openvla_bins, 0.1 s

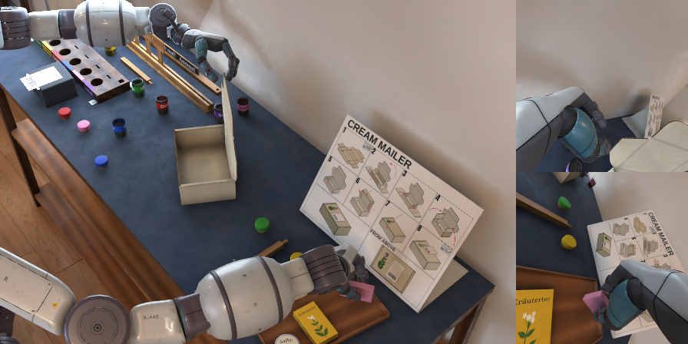R 229 271 1504, 44 68 58, 19 -70 68, 12, tips 22 41 153, 29 74 154, 6 73 154. L -107 -288 1893, 31 92 -25, -94 25 -24, 24, tips 21 -36 153, 29 -80 154, 6 -80 154. Base. Camera 1324, 0 -70 -71

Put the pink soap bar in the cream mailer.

128 127 127 128 128 128 0 128 128 128 128 127 129 129 127 128 128 128 128 128 128 128 52 128 128 128 128 128 128 128 128 128 128 128 128
